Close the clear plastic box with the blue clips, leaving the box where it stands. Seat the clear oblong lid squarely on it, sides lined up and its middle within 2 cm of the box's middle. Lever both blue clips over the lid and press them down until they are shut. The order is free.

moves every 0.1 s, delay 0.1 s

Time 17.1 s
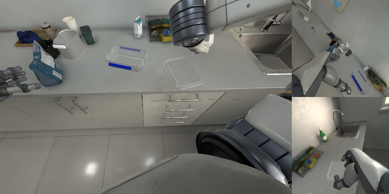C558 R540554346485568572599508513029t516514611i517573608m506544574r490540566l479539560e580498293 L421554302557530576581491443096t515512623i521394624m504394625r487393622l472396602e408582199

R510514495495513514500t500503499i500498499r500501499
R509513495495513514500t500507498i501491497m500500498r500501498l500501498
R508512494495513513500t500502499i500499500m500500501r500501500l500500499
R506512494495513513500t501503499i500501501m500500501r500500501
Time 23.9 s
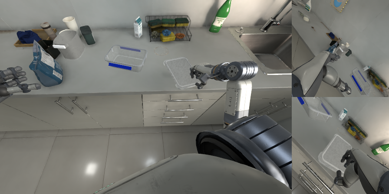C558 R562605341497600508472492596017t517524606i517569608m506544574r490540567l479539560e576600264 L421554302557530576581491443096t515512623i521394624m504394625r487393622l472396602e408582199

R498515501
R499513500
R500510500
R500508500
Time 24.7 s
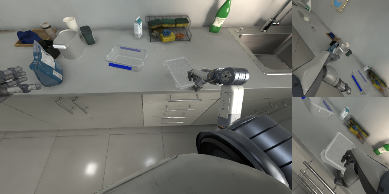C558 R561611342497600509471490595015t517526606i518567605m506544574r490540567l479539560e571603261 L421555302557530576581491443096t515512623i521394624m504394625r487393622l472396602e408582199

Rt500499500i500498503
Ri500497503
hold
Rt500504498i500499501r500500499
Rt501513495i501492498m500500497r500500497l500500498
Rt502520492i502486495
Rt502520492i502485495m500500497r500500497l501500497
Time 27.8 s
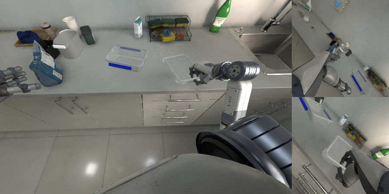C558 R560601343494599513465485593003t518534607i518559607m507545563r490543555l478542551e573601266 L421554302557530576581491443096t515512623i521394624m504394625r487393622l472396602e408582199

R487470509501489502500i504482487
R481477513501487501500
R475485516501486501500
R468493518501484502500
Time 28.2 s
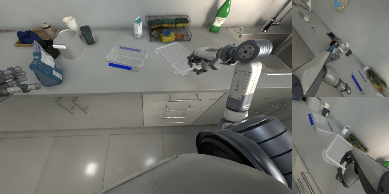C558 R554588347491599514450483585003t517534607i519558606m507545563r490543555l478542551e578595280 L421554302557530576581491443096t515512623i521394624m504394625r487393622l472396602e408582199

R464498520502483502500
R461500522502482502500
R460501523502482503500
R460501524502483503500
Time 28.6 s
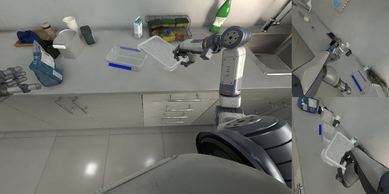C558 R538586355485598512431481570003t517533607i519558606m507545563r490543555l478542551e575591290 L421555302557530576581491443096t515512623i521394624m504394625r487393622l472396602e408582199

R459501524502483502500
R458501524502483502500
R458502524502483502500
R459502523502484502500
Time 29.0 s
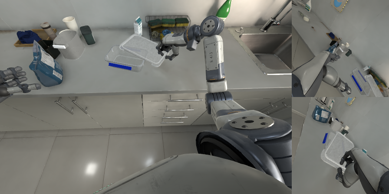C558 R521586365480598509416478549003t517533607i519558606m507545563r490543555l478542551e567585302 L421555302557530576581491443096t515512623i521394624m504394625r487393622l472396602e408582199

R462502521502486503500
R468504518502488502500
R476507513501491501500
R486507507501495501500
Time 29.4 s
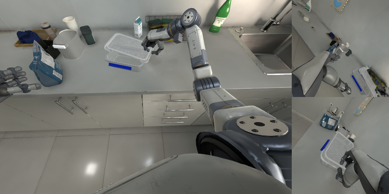C558 R505587374476597506408476530003t517533607i519558606m507545563r490543555l478542551e556578312 L421555302557530576581491443096t515512623i521394624m504394625r487393622l472396602e408582199

R494505503
R499503501
hold
hold
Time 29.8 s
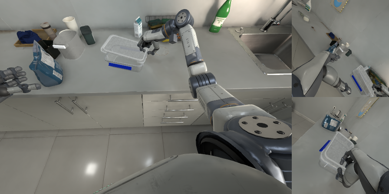C558 R502590376475597505407475525003t517533607i519558606m507545563r490543555l478542551e553577313 L421555302557530576581491443096t515512623i521394624m504394625r487393622l472396602e408582199

hold
R500509499501502505500e499513492
R500517498502504510500
R500518498
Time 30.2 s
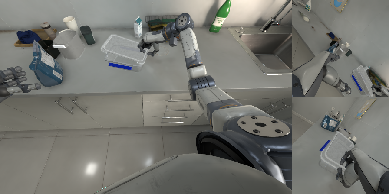C558 R501592376471595507409470527003t517533607i519558606m507545563r490543555l478542551e553579312 L421555302557530576581490443096t515512623i521394624m504394625r487393622l472396602e408582199

R500512499501501502500
R496506500
R494501501500500499500
R493501502499500498500
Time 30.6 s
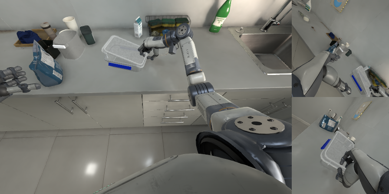C558 R500596376467594509410466528003t517533607i519558606m507545563r490543555l478542551e553584308 L421554302557530576581491443096t515512623i521394624m504394625r487393622l472396602e408582199

R493501502499500497500
R494501502498500493500
R495501501497500489500
R496502501496500487500
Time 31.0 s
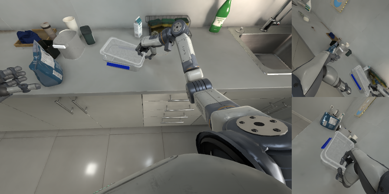C558 R498596377475597507408474529003t517533607i519558605m507545563r490543555l478542551e551581311 L421554302557530576581491443096t515512623i521394624m504394625r487393622l472396602e408582199

R497503501496500487500t502516491i502487491
R497502501498500492500t501506498i501495498
R498502500499500497500t500499500i500501500
Rt499496500i498503500
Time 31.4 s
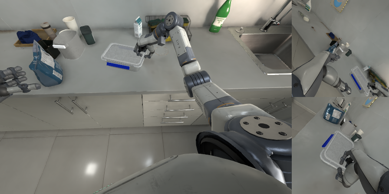C558 R498596377489599503405489530003t518533607i520558605m507545563r490543555l478542551e548576314 L421554302557530576581491443096t515512623i521394624m504394625r487393622l472396602e408582199

Rt500494500i499506500
Rt500492500i498510502m500499505r500499502l500498504
R500500500t500495500i498511503m500500506r500498506l500499503
R500498500t500498499i497510503m500501507r500499505l501498506
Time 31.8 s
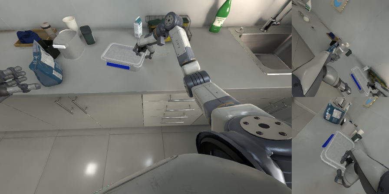C558 R498596377490599502405489530013t517526607i519564605m507544565r490542557l478541552e548576314 L421554302557530576581491443096t515512623i521394624m504394625r487393622l472396602e408582199

R500495500500500499500t500501499i498508503m500500506r500499507l501499503
R497488501498497494500i498505503m500499505l500500502
R495483502497495490500i500499501r500499504l500500502
R496488502498496492500i501496499r500500502
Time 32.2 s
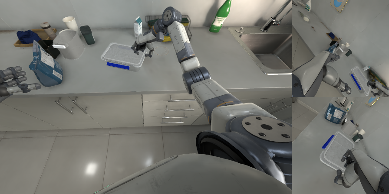C558 R497592377495600500404495527017t517526606i516573609m507544573r490540564l478540556e547573316 L421554302557530576581491443096t515512623i521394624m504394625r487393622l472396602e408582199

R499496500i501495498m500500501
Ri500497499r500500501l500500502
hold
Rl501500501
R501500496502500504500
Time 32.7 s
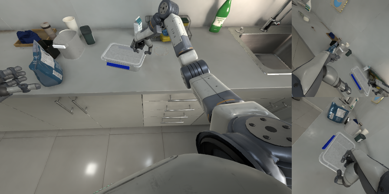C558 R497591377500600499403501525014t517526606i517568608m507543574r490540566l478540559e544568319 L421554302557530576581491443096t515512623i521394624m504394625r487393622l472396602e408582199

R501501491503500509500
R502501488503500513500
R502501487503500514500
R502502486504500514500
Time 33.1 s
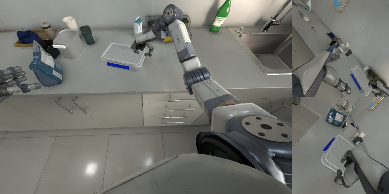C558 R496591374489599503404489524014t517527606i517568608m507543574r490540566l479540559e548575315 L421554302557530576581491443096t515512623i521394624m504394625r487393622l472396602e408582199

R502502486504500514500
R502502487503500513500
R501503490503500510500
R499509494502500506500
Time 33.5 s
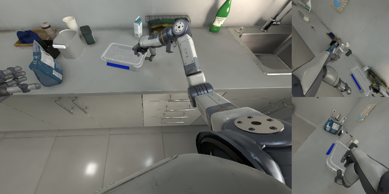C558 R497591368469595508408468523014t517526606i517568608m507543574r490540566l479540559e554585307 L421554302557530576581491443096t515512623i521394624m504394625r487393622l472396602e408582199

R498514499e496508493
R497511502
R496504503
R495501503
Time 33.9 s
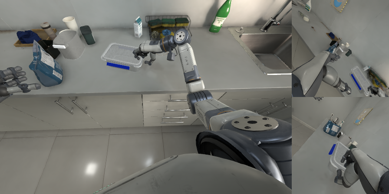C558 R496595367463593510410462523014t517526606i517568608m507543574r490540566l479540559e553589303 L421554302557530576581491443096t515512623i521394624m504394625r487393622l472396602e408582199

R495500503
R496500503
R497500502
R500499500
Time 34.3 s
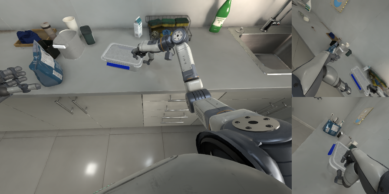C558 R494596368464593510410462523014t517526606i517568608m507543574r490540566l479540559e552588304 L421554302557530576581491443096t515512623i521394624m504394625r487393622l472396602e408582199

R503495499
R503486499
R500479500
R499485500
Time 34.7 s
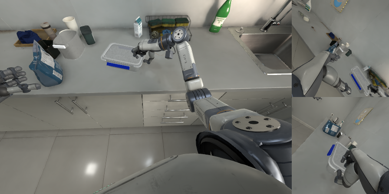C558 R494593368464593510410462523014t517526606i517568608m507543574r490540566l479540559e552588305 L421554302557530576581491443096t515512623i521394624m504394625r487393622l472396602e408582199

hold
R500500500
hold
R500501499
R501507495
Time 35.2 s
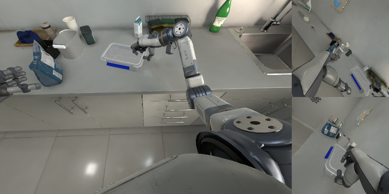C558 R494589368464593510410463523014t517526606i517568608m507543574r490540566l479540559e552586307 L421554302557530576581491443096t515512623i521394624m504394625r487393622l472396602e408582199

R502513491
R502515494
R500514499
R497509502
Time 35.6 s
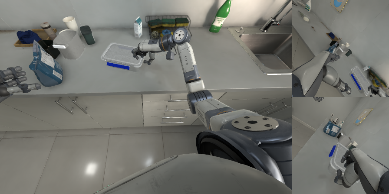C558 R495594366464593510410462523014t517526606i517568608m507543574r490540566l479540559e553589303 L421554302557530576581491443096t515512623i521394624m504394625r487393622l472396602e408582199

R495503503
R495500504
R495500504
R496500504
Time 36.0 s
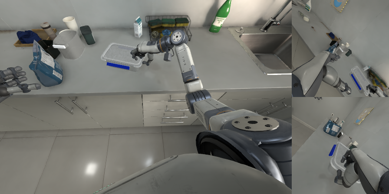C558 R493596367464593510410463523014t517526606i517568608m507543574r490540566l479540559e552589304 L421554302557530576581491443096t515512623i521394624m504394625r487393622l472396602e408582199

R497499503
R501498501
R504496499
R505487499
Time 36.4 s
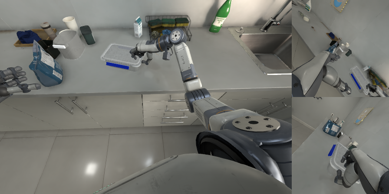C558 R492595368464593510410463523014t517526606i517568608m507543574r490540566l479540559e551588305 L421554302557530576581491443096t515512623i521394624m504394625r487393622l472396602e408582199

R502479499
R500483500
hold
hold
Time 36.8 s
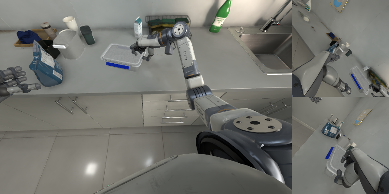C558 R493589368464593510410463523014t517526606i517568608m507543574r490540566l479540559e552586306 L421554302557530576581491443096t515512623i521394624m504394625r487393622l472396602e408582199

hold
hold
R500500500e509497501
Re520491503
R500499500e526487504
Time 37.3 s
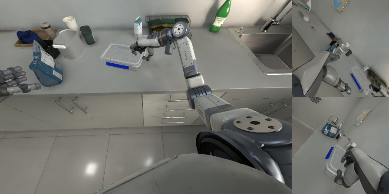C558 R493589368464593510410463523014t517526606i517568608m507543574r490540566l479540559e554586307 L421554302557530576581491443096t515512623i521394624m504394625r487393622l472396602e408582199

Re526485504
Re524484504
Re522483503
Re521481503
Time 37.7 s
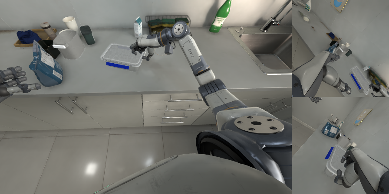C558 R493589368464593510410463523014t517526606i517568608m507543574r490540566l479540559e564579308 L421554302557530576581491443096t515512623i521394624m504394625r487393622l472396602e408582199

Re518480504
Re516480504
Re514480503
R500499500e512480503
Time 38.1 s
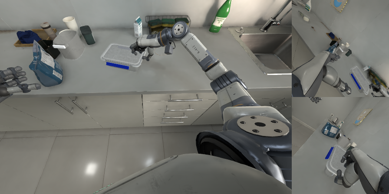C558 R493589368464593509410463523014t517526606i517568608m507543574r490540566l479540559e572571310 L421554302557530576581491443096t515512623i521394624m504394625r487393622l472396602e408582199

Re511479503
R499500500e508481503
Re507480503
Re506480503
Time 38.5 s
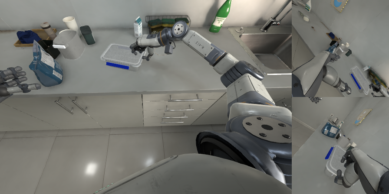C558 R493589368464593510410463523014t517526606i517568608m507543574r490540566l479540559e577562311 L421554302557530576581491443096t515512623i521394624m504394625r487393622l472396602e408582199

Re505482502
R500500499500499500500e503484502
Re502485502
R500500500e502483502
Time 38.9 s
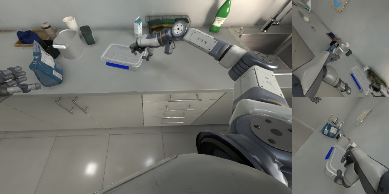C558 R493589368464593509410463523014t517526606i517568608m507543574r490540566l479540559e579554312 L421554302557530576581491443096t515512623i521394624m504394625r487393622l472396602e408582199

Re501483502
Re501485501
Re500486501
Re500485501
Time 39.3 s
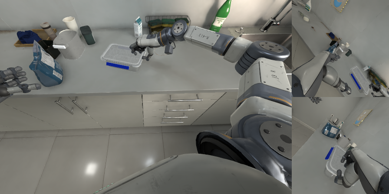C558 R493589368464593509410463523014t517526606i517568608m507543574r490540566l479540559e579548313 L421555302557530576581491443096t515512623i521394624m504394625r487393622l472396602e408582199

R499500500e499484502
R499500499500500501500t499494501i499506500e498486501 Le498501501
R499499498501502502500t498489502i499511500e501489499
R498498497503504503500t498490501e506495496
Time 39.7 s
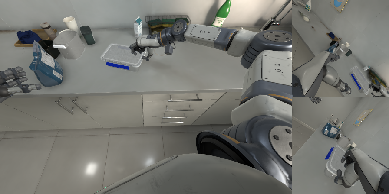C558 R493589368463593509410462523016t517525606i517569608m507543574r490540566l479540559e579541314 L421555302557530576581491443096t515512623i521394624m504394625r487393622l472396602e408582199

R496496495505508505500t499494500
R494494493506511508500
R493493491507512510500
R492493490507513510500
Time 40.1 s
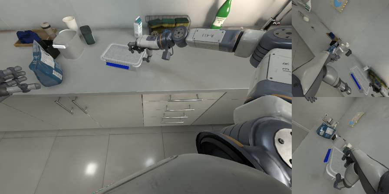C558 R491587366458589520416454530031t515515607i516579608m507543574r490540566l479540559e583539311 L421554302557530576581491443096t515512623i521394624m504394625r487393622l472396602e408582199

R492493490507513511500
R492492490508513511500
R493493491507513511500
R492493491507514510500e495506504
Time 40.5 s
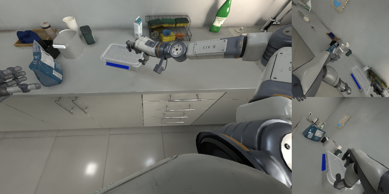C558 R488584362451578538432438539031t515515607i516579608m507543574r490540566l479540559e585536309 L421554302557530576581491443096t515512623i521394624m504394625r487393622l472396602e408582199

R492494491508514510500e493513506
R492494492508514510500
R492493492508514510500
R492493491507513510500
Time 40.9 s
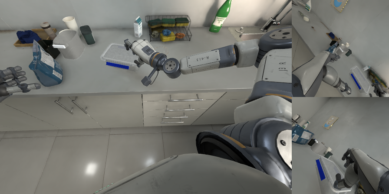C558 R482584357448565555450425543031t515515607i516579608m507543574r490540566l479540559e580543312 L419558299556530577583491444096t515512623i521394624m504394625r487393622l472396602e409585196

R492494493506514509500
R491497495504515508500
R489500498501516505500
R488503502497516502500
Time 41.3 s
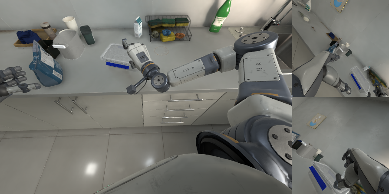C558 R478581355453554570470416544031t515515607i516579608m507543574r490540566l479540559e570549318 L419558299556530577583491444096t515512623i521394624m504394625r487393622l472396602e408585196

R488505505495517500500
R488506505494517499500e461507509
R488507505493517499500e461504507
R488506505493517499500e462506504
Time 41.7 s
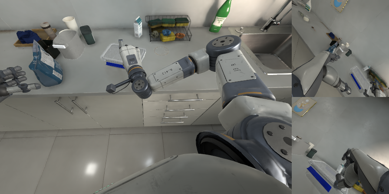C558 R473584356471558576483418555031t515515607i516579608m507543574r490540566l479540559e554553322 L419558299555530577583491445096t515512623i521394624m504394625r487393622l472396602e409585196

R488506505493517499500
R488507506493517499500
R488509507493517499500
R489511507493517498500
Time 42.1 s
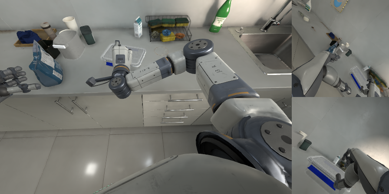C558 R472583360493566575499425566031t515515607i516579608m507543574r490540566l479540559e540554323 L421554302557530576581491443096t515512623i521394624m504394625r487393622l472396602e408582199

R490514507493516499500
R492515507494515499500
R494513506495512499500
R496508504497507500500
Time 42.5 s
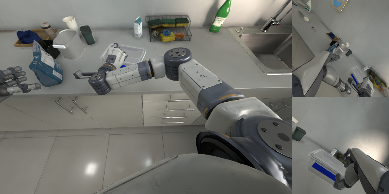C558 R468589363512573567514432572031t515515607i516579608m507543574r490540566l479540559e526558319 L421554302557530576581491443096t515512623i521394624m504394625r487393622l472396602e408582199

R498504502499503500500
hold
hold
hold
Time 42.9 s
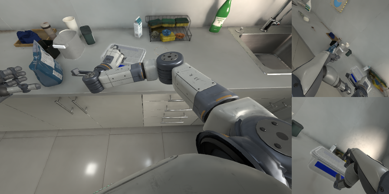C558 R467592364517575564519434573031t515515607i516579608m507543574r490540566l479540559e521560318 L421554302557530576581491443096t515512623i521394624m504394625r487393622l472396602e408582199

R501507502
R501514503t501501500i500499500e500503499
R501517503
R501516502501500500500t501500500
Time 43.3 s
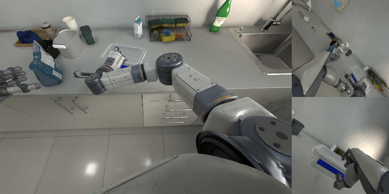C558 R468595365517575564519434572030t516516607i516579608m507543574r490540566l479540559e521561317 L421554302557530576581491443096t515512623i521394624m504394625r487393622l472396602e408582199

R501515501
R500513502502500499500t500503499i500497500
R501509504507500498500i500496499m500500499r500500499
R502507506510500497500t500504500m500500498r500500498l500500499
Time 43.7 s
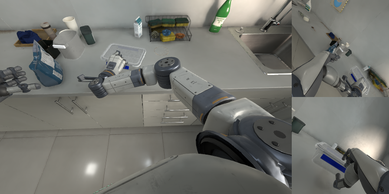C558 R468600366518572567519431570029t516517607i516579607m507543574r490540566l479540559e520564316 L421554302557530576581491443096t515512623i521394624m504394625r487393622l472396602e408582199

R502505506503500498500t500502500m500500497l500500498
R502502504493500501500r500501498
R502501502487500503500r500501498
R501500502485500504500m500500499l500500499
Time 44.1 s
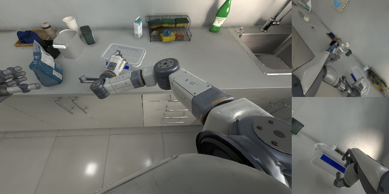C558 R468600367518571568518430569025t516520607i516577606m507543571r490540564l479540557e520564316 L421554302557530576581491443096t515512623i521394624m504394625r487393622l472396602e408582199

R501499502483500504500i500497501
R501499501482500504500
R501500501481500504500e508490505
R501500502481500504500t500501500i500499501
